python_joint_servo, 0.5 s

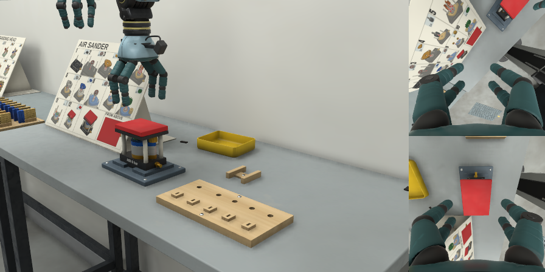R joints 74 29 -99 109 -108 79 83, 374 -50 1059, -1 0 -100, -100 -1 1, 82, tips 18 -49 131, 19 49 131, -19 49 131, -19 -49 131. L joints 93 61 -90 129 -87 91 -74, 373 190 1213, 0 0 -100, -79 -61 0, 44, tips 19 30 131, 19 -30 131, -19 -31 131, -19 30 131. Torso joints 930. Base. Camera -198 -835 1258, 67 68 -29, 71 -70 -1
right.servo_j([1.297, 0.501, -1.727, 1.910, -1.887, 1.385, 1.447])
right.gripper.move(0.082)
right.move_thumb(0.018, -0.049, 0.131)
right.move_index(0.019, 0.049, 0.131)
right.move_middle(-0.019, 0.049, 0.131)
right.move_ring(-0.019, -0.049, 0.131)
left.servo_j([1.629, 1.058, -1.572, 2.245, -1.520, 1.591, -1.299])
left.gripper.move(0.044)
left.move_thumb(0.019, 0.030, 0.131)
left.move_index(0.019, -0.030, 0.131)
left.move_middle(-0.019, -0.031, 0.131)
left.move_ring(-0.019, 0.030, 0.131)
torso.move(0.930)
base.move(0.000, 0.000, 0.000)

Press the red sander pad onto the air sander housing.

right.servo_j([1.382, 0.522, -1.650, 2.125, -1.784, 1.512, 1.605])
right.move_thumb(0.018, -0.050, 0.132)
